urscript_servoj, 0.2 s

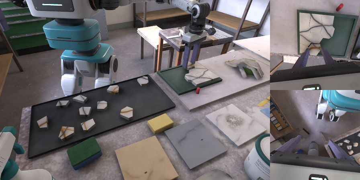R joints 132 50 -98 121 -54 97 -108, 321 -188 291, 0 0 -100, 0 100 0, 128. L joints 94 137 -98 102 -94 86 13, 68 655 57, 0 0 -100, 75 -66 0, 54. Torso joints 308. Camera 870 540 508, -75 -17 -64, -21 98 -2
servoj([2.3043, 0.8646, -1.7036, 2.1046, -0.9452, 1.7005, -1.8927]) # right
rq_move(0) # right
servoj([1.6421, 2.3987, -1.7056, 1.7724, -1.6377, 1.4948, 0.2299]) # left
rq_move(147) # left
set_torso([0.308])

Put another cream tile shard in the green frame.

servoj([1.6446, 2.3955, -1.7174, 1.7630, -1.6412, 1.4837, 0.2243]) # left
rq_move(156) # left
